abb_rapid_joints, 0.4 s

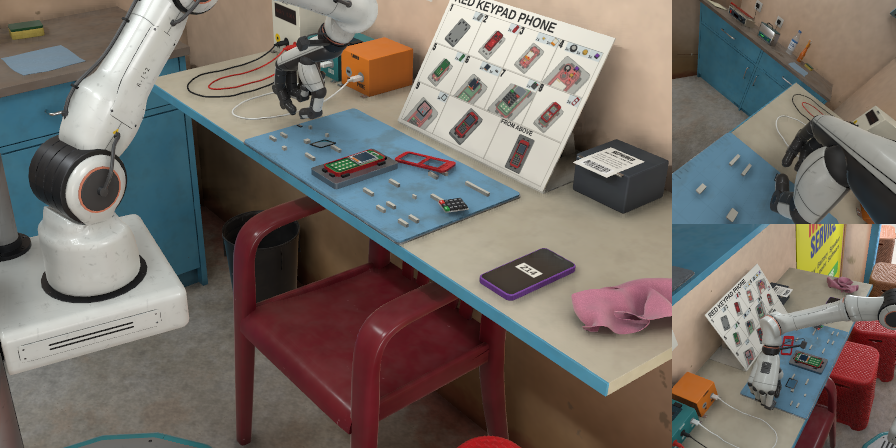R joints -20 36 78 15 84 -124, 582 337 28, -5 -2 -100, -28 96 -1, 4, tips 24 48 155, 26 85 157, 9 62 105, -14 57 94, -30 56 85. Torso joints 449. Base. Camera -131 -1332 791, 37 79 -49, 90 -44 -2
MoveAbsJ [-20.4,36.0,78.3,15.3,83.6,-124.2], vmax, fine, tool0;
g_MoveTo 4.0;
Set_thumb [24.2,48.5,154.6];
Set_index [25.6,85.2,156.6];
Set_middle [9.1,62.3,104.9];
Set_ring [-13.9,57.3,93.5];
Set_little [-30.2,55.8,84.6];
Set_torso [448.9];
Set_base [0.0,0.0,0.0];

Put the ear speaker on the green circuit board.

MoveAbsJ [-20.4,36.9,79.6,16.7,81.4,-125.0], vmax, fine, tool0;
Set_thumb [24.2,48.4,154.7];
Set_index [25.5,85.1,156.6];
Set_middle [9.1,62.4,105.1];
Set_ring [-13.9,57.5,93.5];
Set_little [-29.1,55.5,84.7];
Set_base [-0.1,-0.2,0.0];
